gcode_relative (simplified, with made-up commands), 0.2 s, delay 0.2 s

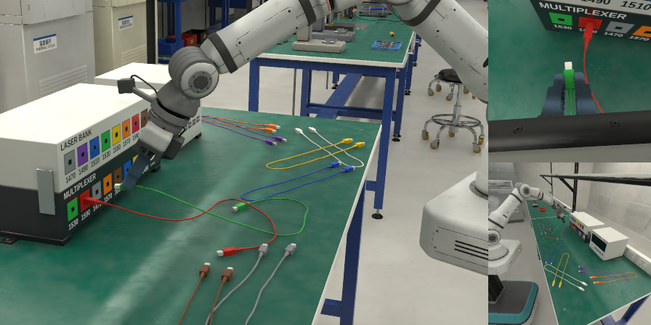R 536 580 112, 40 29 -87, 60 -80 1, 11. Base. Camera -304 1319 521, 59 -74 -32, -78 -63 3

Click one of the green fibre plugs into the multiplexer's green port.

G91 G1 X15.7 Y11.3 Z-16.7 A0.0 B-0.1 C-2.1 S0.4
